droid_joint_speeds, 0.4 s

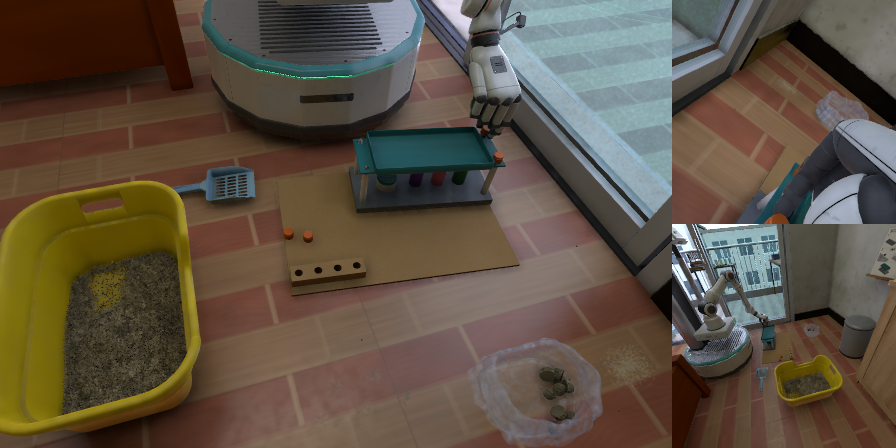R joints -54 49 117 70 -35 -11, 450 387 170, 3 -1 -100, 99 17 3, 6, tips 17 48 174, 22 87 178, 9 63 94, -15 59 84, -31 57 76. Torso joints 24. Base. Camera 1289 -137 895, -61 11 -78, 14 99 4

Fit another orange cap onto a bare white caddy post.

[0.00, -0.05, 0.02, 0.03, 0.03, -0.05, 1.00, 0.000, 0.000, 0.000, 0.000, 0.000, 0.000, 0.000, 0.000, 0.000, 0.000, 0.000, 0.000, 0.000, 0.000, 0.000, -0.001, 0.000, 0.000, 0.000]
